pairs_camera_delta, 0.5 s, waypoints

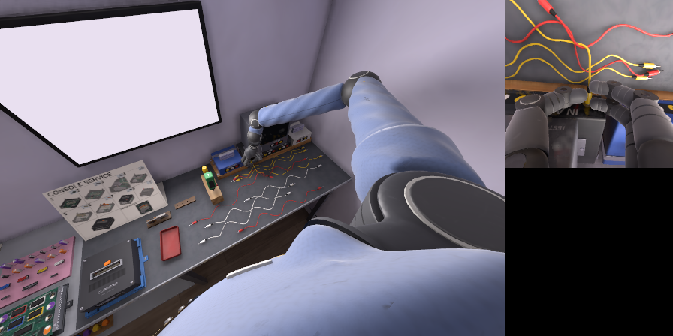R -3 -32 1115, -6 53 85, -87 38 -30, 2, tips 0 -14 159, 15 9 161, -15 12 161. Base. Head -29 52. Camera 927, 0 -62 -79

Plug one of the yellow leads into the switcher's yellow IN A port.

position x=+2 y=+2 z=-3 rotation rx=+0.0 ry=+0.0 rz=+0.1 grip=-2 thumb thumb_x=+0 thumb_y=+18 thumb_z=-12 index index_x=+0 index_y=-14 index_z=-9 middle middle_x=+0 middle_y=-18 middle_z=-10 | base forward=+0 left=+0 turn_left=+0.0
